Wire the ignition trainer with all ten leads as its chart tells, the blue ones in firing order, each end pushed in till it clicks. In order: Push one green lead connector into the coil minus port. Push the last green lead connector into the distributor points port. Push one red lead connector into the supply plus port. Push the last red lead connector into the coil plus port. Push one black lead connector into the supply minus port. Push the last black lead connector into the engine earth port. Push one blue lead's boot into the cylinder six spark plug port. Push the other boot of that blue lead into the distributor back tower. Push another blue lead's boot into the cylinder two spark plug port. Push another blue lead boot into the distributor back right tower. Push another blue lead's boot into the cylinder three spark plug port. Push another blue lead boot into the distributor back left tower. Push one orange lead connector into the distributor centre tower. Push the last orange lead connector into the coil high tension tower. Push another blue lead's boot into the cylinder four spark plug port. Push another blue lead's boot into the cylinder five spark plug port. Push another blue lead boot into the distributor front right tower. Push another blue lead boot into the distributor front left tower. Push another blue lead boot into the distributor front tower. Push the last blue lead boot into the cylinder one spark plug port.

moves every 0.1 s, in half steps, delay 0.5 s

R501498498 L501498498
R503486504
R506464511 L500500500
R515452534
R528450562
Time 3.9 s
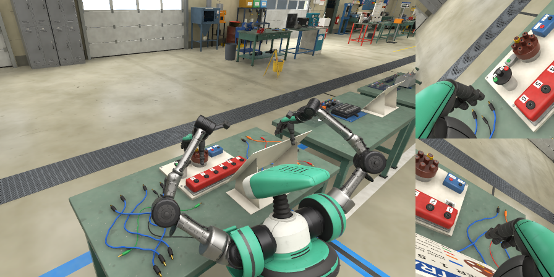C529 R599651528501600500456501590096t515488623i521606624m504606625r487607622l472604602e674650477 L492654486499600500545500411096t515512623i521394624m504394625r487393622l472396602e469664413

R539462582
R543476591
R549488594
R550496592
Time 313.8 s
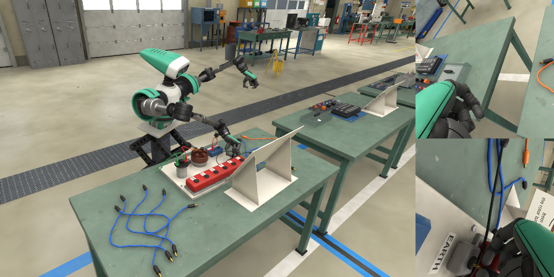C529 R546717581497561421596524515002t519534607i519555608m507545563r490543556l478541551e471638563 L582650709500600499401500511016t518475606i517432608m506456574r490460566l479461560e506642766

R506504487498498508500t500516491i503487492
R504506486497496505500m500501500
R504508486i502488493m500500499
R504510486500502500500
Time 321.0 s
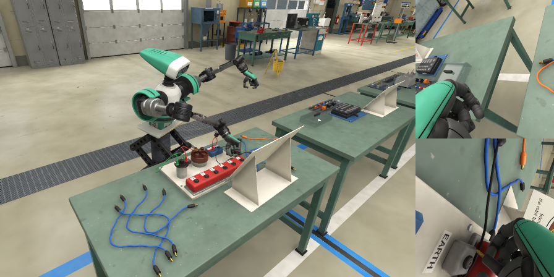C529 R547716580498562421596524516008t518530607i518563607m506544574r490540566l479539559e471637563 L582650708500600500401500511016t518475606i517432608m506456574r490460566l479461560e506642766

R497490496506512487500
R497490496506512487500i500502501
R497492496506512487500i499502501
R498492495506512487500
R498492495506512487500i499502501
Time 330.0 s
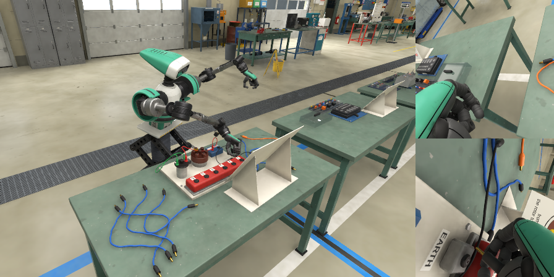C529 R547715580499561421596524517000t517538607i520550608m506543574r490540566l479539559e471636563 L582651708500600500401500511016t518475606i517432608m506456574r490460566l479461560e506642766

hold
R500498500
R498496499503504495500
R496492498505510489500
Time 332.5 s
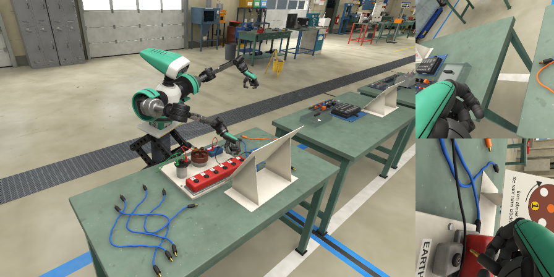C529 R545712579499571429600501499000t517535607i519556608m506544574r490540566l479539559e468637559 L582651708500600500401500511016t518475606i517432608m506456574r490460566l479461560e506642766

Rt500504500
Rt500505500
hold
Rt500506499
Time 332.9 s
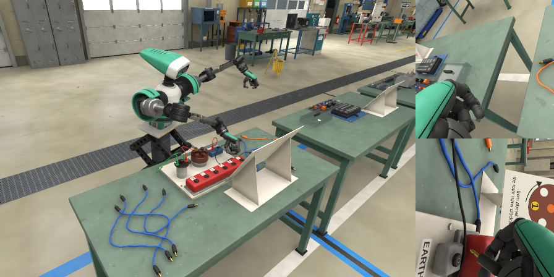C529 R545712579499571429600501499000t517538607i519551608m506543574r490540566l479539559e468637559 L582651708500600500401500511016t518475606i517432608m506456574r490460566l479461560e506642766

Rt500506498
Rt501507498
Rt501503497i500497498
Rt502507495i502493495m500500498r500500498l500500499
Rt503512492i503488492m500500497r500500497l501500497
R499502502500496500500t503516490i502486490m500500497r500500497
R499506502m500500497r500500497l501501497
R498506499500502500500m500500497r500500497l501500498
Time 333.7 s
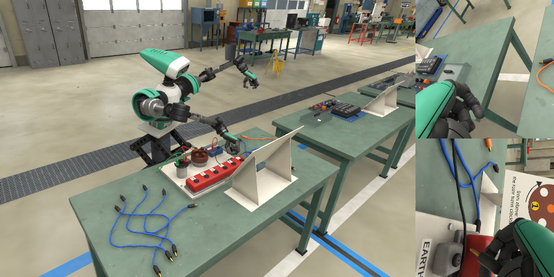C529 R545712579499571429600501499000t517541608i519552609m506544574r490540566l479539559e468637559 L582651708500600500401500511016t518475606i517432608m506456574r490460566l479461560e506642766

R498506499502506501500m500500497r500500497l500500498
R500506500500506500500m500500497r500500497l500500498
R500504500m500500497l500500498
R500504500500498500500m500500497r500501497l500501498
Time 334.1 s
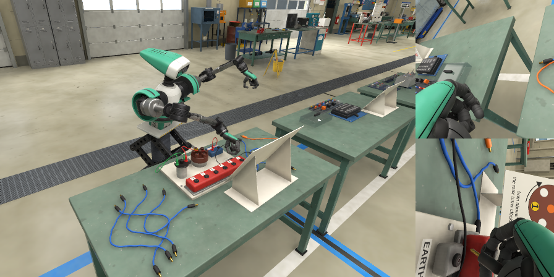C529 R545712580500571429600500500000t516542607i520551608m506544571r490540563l479539557e468637559 L582651708500600500401500511016t518475606i517432608m506456574r490460566l479461560e506642766

R500504500500494500500m500500497l500501498
R500506500500494500500m500500497
R498506499m500501498r499501499l500501499
R498506499500502500500l500501499
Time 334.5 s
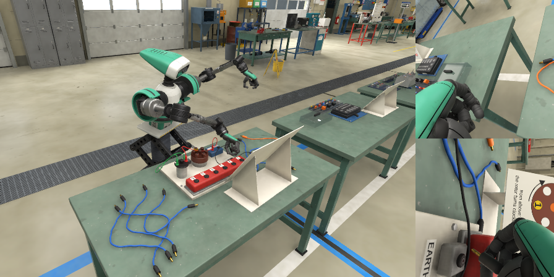C529 R545714580497571429600501497000t516542607i519551608m507544568r490540559l479540554e469638560 L582651708500600500401500511016t518475606i517432608m506456574r490460566l479461560e506642766

R500504500m500501499r500501499
R500504500r500502499
R500504500
hold
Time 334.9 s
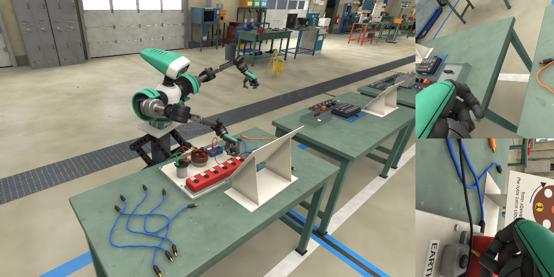C529 R545715580500571429600501500000t516542607i519551608m507544564r490541557l478541552e468638559 L582650708500600500401500511016t518475606i517432608m506456574r490460566l479461560e506642766

hold
hold
hold
Rt504513491i503488491m500500501
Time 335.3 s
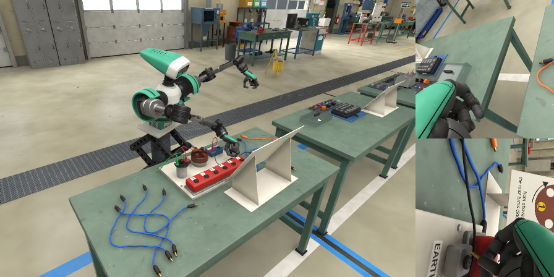C529 R545716579499571429600501499000t516542607i519551608m507545563r490542556l478542551e469639560 L582651708500600500401500511016t518475606i517432608m506456574r490460566l479461560e506642766

Rt503505495i501497495m500500502r500499502l501499503
Rt502492499i499509499m500499507r500498506
Rt501486500i498515500m500499510r500498509l501498507
Rt501488500i498514501l500499504
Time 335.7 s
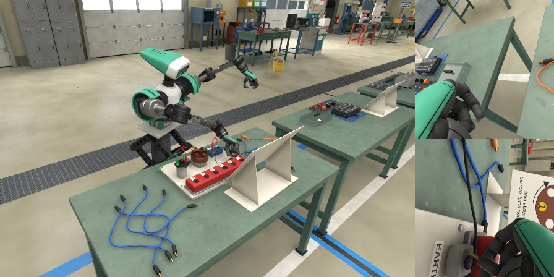C529 R545717579499571429600501499000t516542607i519551608m507545563r490543556l478542551e469639560 L582651708500600500401500511016t518475606i517432608m506456574r490460566l479461560e506642766

Rt500491501i499509501m499500505r500499505
Ri499507502r500500502l500500502
Ri499507502r500500501
R504498497499500502500
R505496498495492511500i498507502
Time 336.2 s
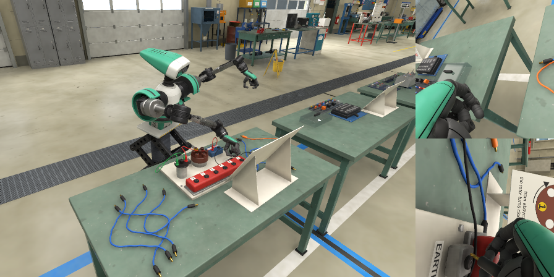C529 R545717580499571429600501499004t517533606i518560606m507544571r490541563l479540556e469639560 L582651708500600500401500511016t518475606i517432608m506456574r490460566l479461560e506642766

R509494500491486518500i498507502l500499501
R509492500491484520500
R509492500489484519500
R509492500489484519500
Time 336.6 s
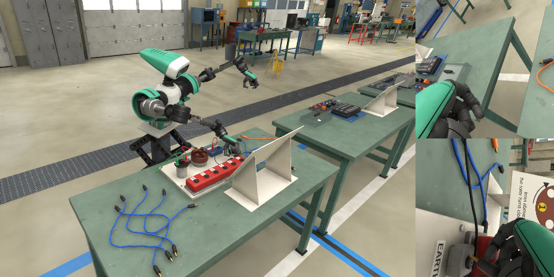C529 R545717580499571429600501500012t517527606i518564607m506544574r490540566l479540559e469639560 L582650708500600500401500511016t518475606i517432608m506456574r490460566l479461560e506642766

R507492499491486518500
hold
Ri500499500
R500500500500500500500
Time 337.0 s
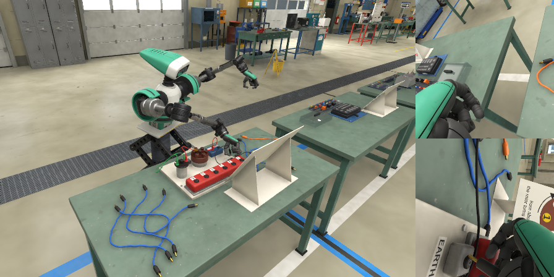C529 R546715580499566425599513510013t517527606i517567608m506544574r490540566l478539560e470637562 L582650708500600500401500511016t518475606i517432608m506456574r490460566l479461560e506642766

Ri500497500
Ri500497499
hold
Ri500498499
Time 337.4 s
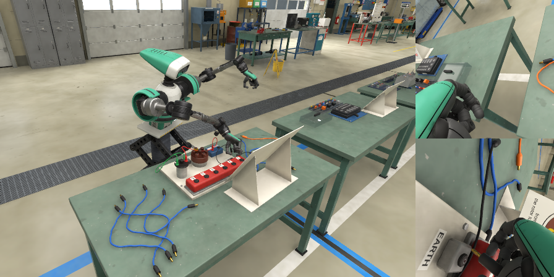C529 R547714580499562421596523517015t517527606i517571609m506544574r490540566l478539560e471635563 L582651708500600500401500511016t518475606i517432608m506456574r490460566l479461560e506642766

Rt500503500i500496500
Rt500504500i501495500
Ri501495500
Rt500503500i501494500
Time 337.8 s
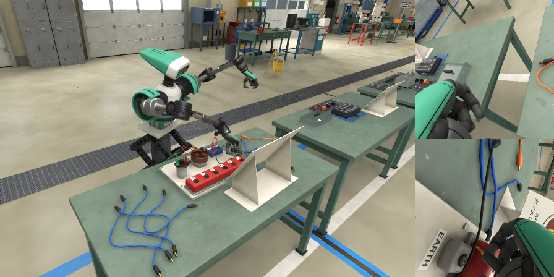C529 R547714580499562421596523517014t517527606i517568608m506544574r490540566l478539560e471635563 L582651708500600500401500511016t518475606i517432608m506456574r490460566l479461560e506642766

Ri500495500
Rt500502500i500495500
Rt500502500i500496500
Rt500503500
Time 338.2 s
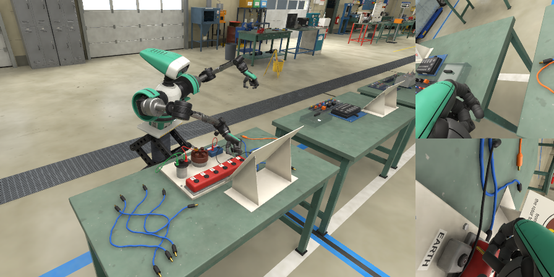C529 R547714580499562421596523517009t517530606i518564608m506544574r490540566l478539560e471635563 L582651708500600500401500511016t518475606i517432608m506456574r490460566l479461560e506642766

Rt500503500
Rt500503500
Rt500499499i500498499
Rt500501499i501495498m500500499r500500498l501501498
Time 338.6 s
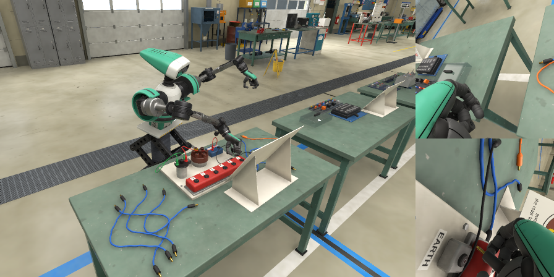C529 R547714580499562421596523517004t517533606i518559608m506544574r490540566l478539560e471635563 L582651708500600500401500511016t518475606i517432608m506456574r490460566l479461560e506642766

R499492502t500502500i500499499m500500501r500499500l501500500
R499472506t500501500i500499499m501500500r500499500
R499450511t500501501i500502501m500500501r500500501l500500501
R499438517t500501500
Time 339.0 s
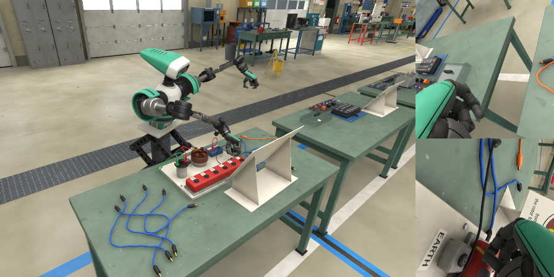C529 R547714580499562421596523517000t517536607i518557609m506544574r490540566l478539560e471635563 L582651708500600500401500511016t518475606i517432608m506456574r490460566l479461560e506642766

R499436526502500501500
R501436536513498501500
R499444548525494503500
R501460560533492505500
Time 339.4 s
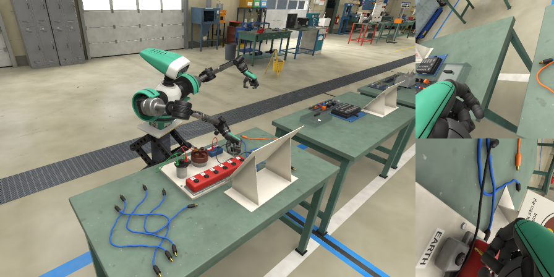C529 R547710581499562421596523517000t518537606i519555607m506543574r490540566l479539559e470632563 L582651708500600500401500511016t518475606i517432608m506456574r490460566l479461560e506642766

R502480572538490504500
R503502579540490504500
R503516583538492504500
R503524583536492504500
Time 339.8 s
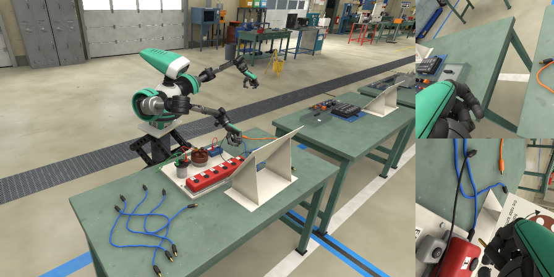C529 R547697588500567426596522519000t518538606i519556608m506543574r490540566l479539560e467627562 L582651708500600500401500511016t518475606i517432608m506456574r490460566l479461560e506642766

R501526582536492504500
R501528578536492504500
R501530573539492503500
R501536564539490503500
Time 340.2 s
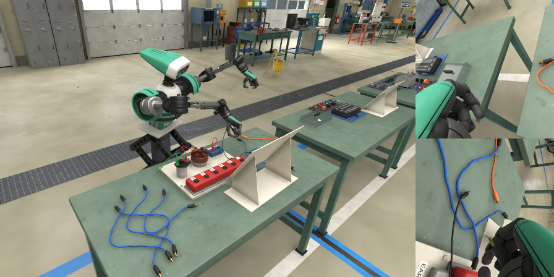C529 R548695604502585447593518532000t518538606i519556608m506543574r490540566l479539560e468629562 L582650708500600500401500511016t518475606i517432608m506456574r490460566l479461560e506642766

R503546555539490503500
R502566543534492503500
R501580531525494503500
R500582518515498501500
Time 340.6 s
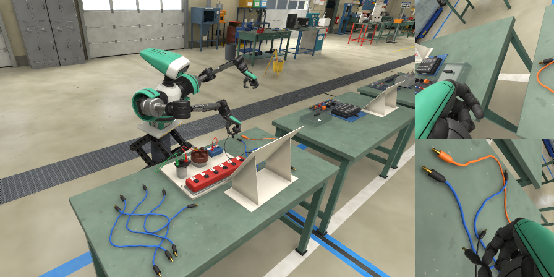C529 R548701623502595470591511541000t518538606i519556608m506543574r490540566l479539560e471637563 L582650708500600500401500511016t518475606i517432608m506456574r490460566l479461560e506642766

R500572509
R500552504
R499534502
R498516499
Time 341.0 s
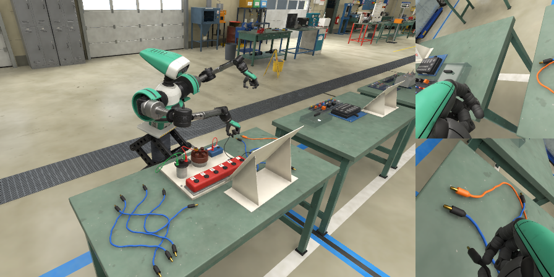C529 R549711634501600493588503548000t518538606i519556608m506543574r490540566l479539560e472646562 L582650708500600500401500511016t518475606i517432608m506456574r490460566l479461560e506642766

hold
hold
Rt500499500i500501499
Rt500492500i499507499
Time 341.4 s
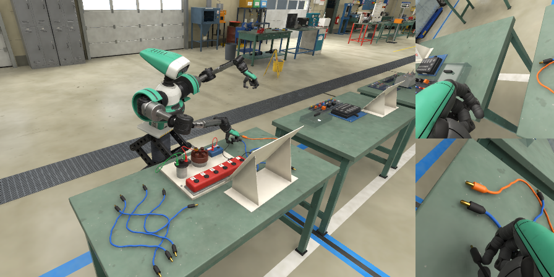C529 R549727637500600500587500549000t518538606i519556608m506543574r490540566l479539560e472656564 L582650708500600500401500511016t518475606i517432608m506456574r490460566l479461560e506642766

Rt499485500i498512500
Rt499478499i498516500
Rt497476500i497517502
Rt498476506i498516508
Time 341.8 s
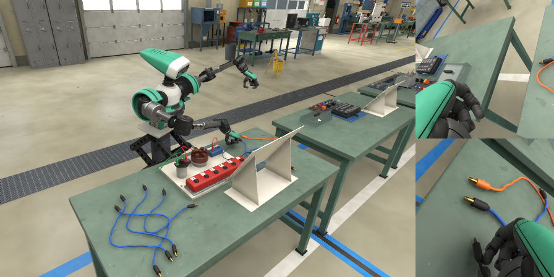C529 R548728637500600500587500549000t518538606i519556608m506543574r490540566l479539560e472657563 L582651708500600500401500511016t518475606i517432608m506456574r490460566l479461560e506642766

Rt498482506
Rt498489505
Rt500503504
Rt501508503
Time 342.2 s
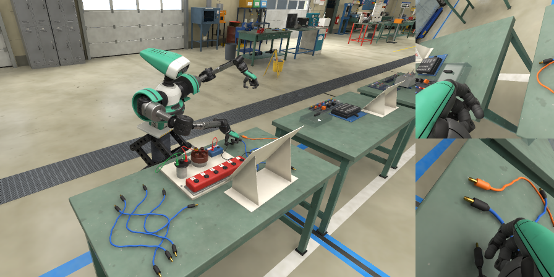C529 R548728637500600500587500549022t517520606i517570608m506543574r490540566l479539560e472657563 L582651708500600500401500511016t518475606i517432608m506456574r490460566l479461560e506642766

Rt501509502
R504494502
R505486503
R505476504
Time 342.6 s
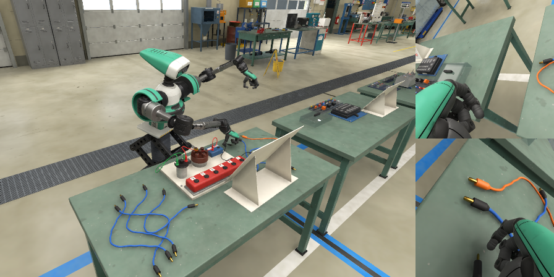C529 R548728637500600500587500549050t514499613i515584616m506543574r490540566l479539560e472657563 L582651708500600500401500511016t518475606i517432608m506456574r490460566l479461560e506642766

R501468503
R500464500
R500466500
R500476500
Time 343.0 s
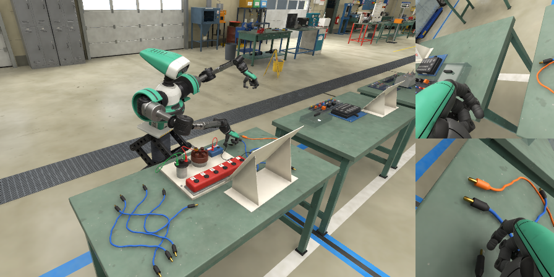C529 R549727637500600500587500549040t515509616i515584616m506543574r490540566l479539560e473656564 L582651708500600500401500511016t518475606i517432608m506456574r490460566l479461560e506642766

hold
hold
hold
hold
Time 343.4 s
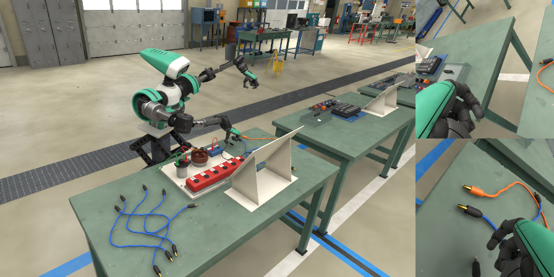C529 R549720637501600500587500549040t515509616i515584616m506543574r490540566l479539560e472653563 L582651708500600500401500511016t518475606i517432608m506456574r490460566l479461560e506642766

hold
hold
R498474499t500503495i500497495
R498444499499500502500t501509491i501491492
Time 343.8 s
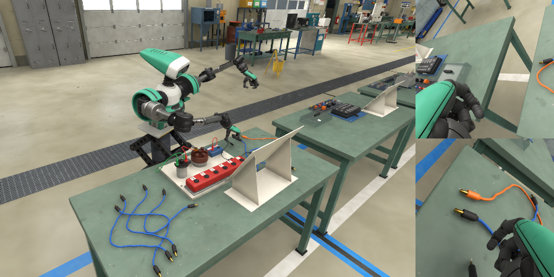C529 R550718637500600500587500549040t515509616i515584616m506543574r490540566l479539560e472652563 L582651708500600500401500511016t518475606i517432608m506456574r490460566l479461560e506642766

R499418497500508504500t501512492i501489493
R498410499502520510500t501511495i501490496
R499420497503534512500t501509498i501494499
R499436497502544514500t501508499i501495500
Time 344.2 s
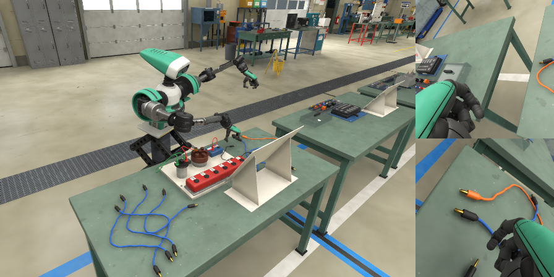C529 R549718637500600500587500549040t515509616i515584616m506543574r490540566l479539560e472651563 L582651708500600500401500511016t518475606i517432608m506456574r490460566l479461560e506642766

R500452496503548512500i501495500
R500464496504550511500t499496499i500498499m500500499r500500499l500500499
R499474497504552506500t500496500i500498500m501500500r499500500l501500500
R497482496503552504500t501500500m500500501r499500500l501500500
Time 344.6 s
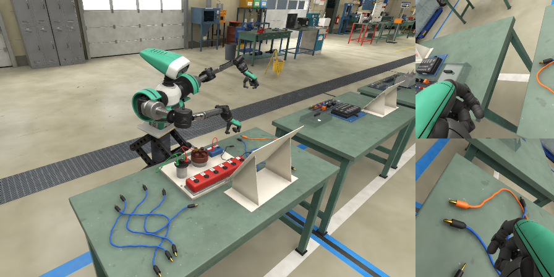C529 R549701637496600501592503540021t516522607i517571608m506543574r490540566l479539560e472642563 L582650708500600500401500511016t518475606i517432608m506456574r490460566l479461560e506642766

R497492496504552500500t501503501m500500501r500500501l500500501
R497498496504554495500t500504500
R495504496505552494500t499501499i500497499m500500499r500500499l500500499
R495510497506550492500t500501500i500499500r500500499l501500500
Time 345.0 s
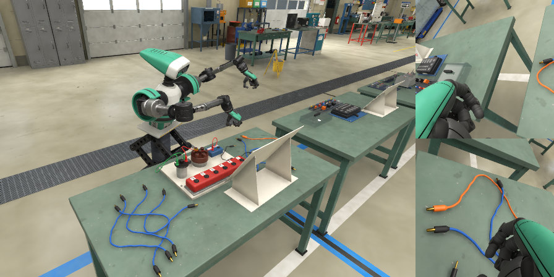C529 R549691636488599508599511505015t517525606i517567607m506543574r490540566l479539559e474636567 L582651708500600500401500511016t518475606i517432608m506456574r490460566l479461560e506642766

R495516496506550487500t500501499i500498499l500500499
R495522497506550483500t501501500i500501500m500500501l500500501
R493532497508550479500
R492542498510548478500t500500501
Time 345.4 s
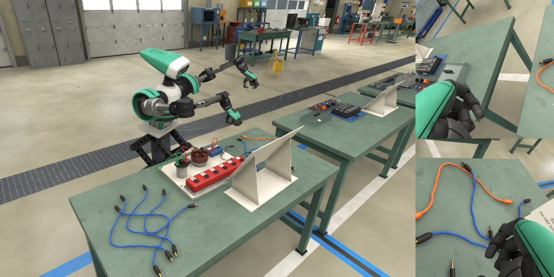C529 R548690636494599515594511467013t517527606i517566608m506543575r490540567l478539560e475633569 L582651708500600500401500511016t518475606i517432608m506456574r490460566l479461560e506642766

R493550497510546478500
R495558497511544476500
R494570499510542474500
R494576499510538474500
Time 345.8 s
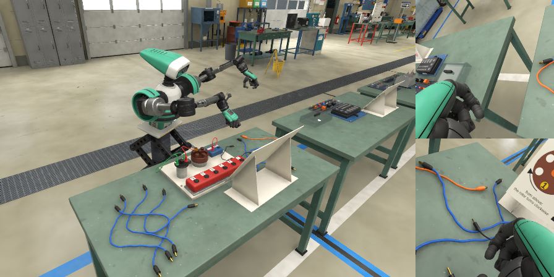C529 R548694635510597520576505435011t518528606i518565607m506543574r490540566l478539560e476634572 L582651708500600500401500511016t518475606i517432608m506456574r490460566l479461560e506642766

R494576499508528479500
R496572498506518487500
R498558499503508493500
R500540500
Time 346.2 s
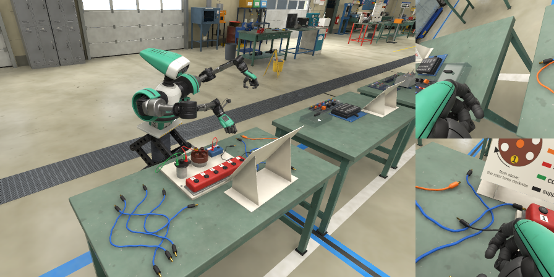C529 R547705635533592520551501414011t517528607i518566607m506543575r490540566l478539560e479642575 L582650708500600500401500511016t518475606i517432608m506456574r490460566l479461560e506642766

R500520500
hold
hold
hold
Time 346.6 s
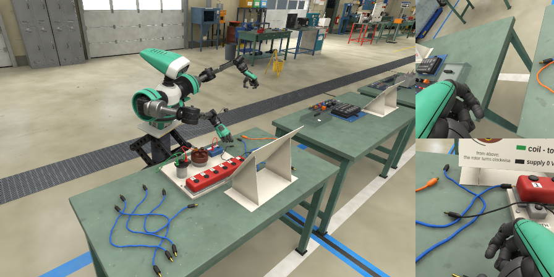C529 R547721635548586517534500406011t517528607i518566607m506543575r490540566l478539560e481652579 L582651708500600500401500511016t518475606i517432608m506456574r490460566l479461560e506642766

R500500500
R503502504500502500500e501512503
R506506507e500522504
R506506510e499524506
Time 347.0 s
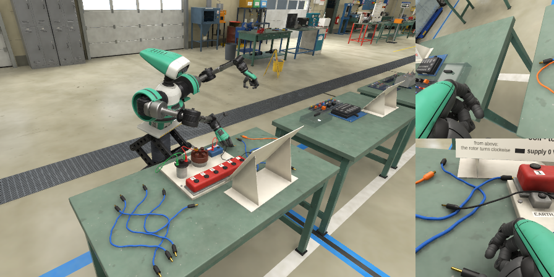C529 R547725635549585518534500406011t517528607i518566607m506543575r490540566l478539560e482653580 L582650708500600500401500511016t518475606i517432608m506456574r490460566l479461560e506642766

R506506507500502500500e499522506
R504506506e499522506
R506506507500502500500e498522504
R504508506e499522506
R503510504e498522504
